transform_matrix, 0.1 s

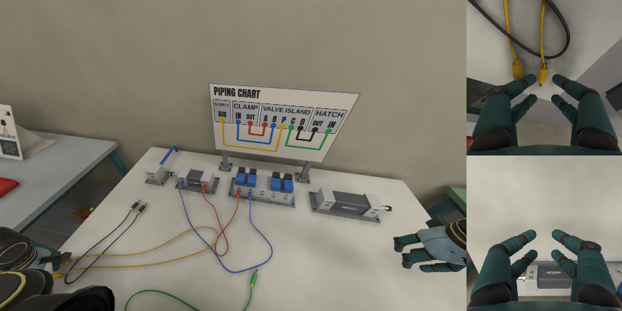R 332 -419 158, 0 0 -100, 0 100 0, 22, tips 19 -19 131, 19 19 131, -19 19 131, -19 -19 131. L 115 601 33, -14 25 -96, -89 -45 1, 23, tips 19 20 131, 19 -20 131, -19 -20 131, -19 20 131. Base. Head 11 43. Camera 132 16 629, 72 14 -68, 19 -98 0
right matrix: -1.000 0.000 -0.001 0.332 0.000 1.000 0.000 -0.419 0.001 0.000 -1.000 0.158; gripper: 0.022; thumb: 0.019 -0.019 0.131; index: 0.019 0.019 0.131; middle: -0.019 0.019 0.131; ring: -0.019 -0.019 0.131
left matrix: 0.429 -0.893 -0.139 0.115 -0.857 -0.450 0.251 0.601 -0.287 0.012 -0.958 0.033; gripper: 0.023; thumb: 0.019 0.020 0.131; index: 0.019 -0.020 0.131; middle: -0.019 -0.020 0.131; ring: -0.019 0.020 0.131
base: 0.000 0.000 0.000
head: 0.191 0.751

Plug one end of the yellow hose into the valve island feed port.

right matrix: -1.000 0.000 -0.001 0.332 0.000 1.000 0.000 -0.419 0.001 0.000 -1.000 0.159; gripper: 0.023; thumb: 0.019 -0.020 0.131
left matrix: 0.446 -0.879 -0.167 0.116 -0.827 -0.476 0.299 0.600 -0.343 0.005 -0.939 0.022
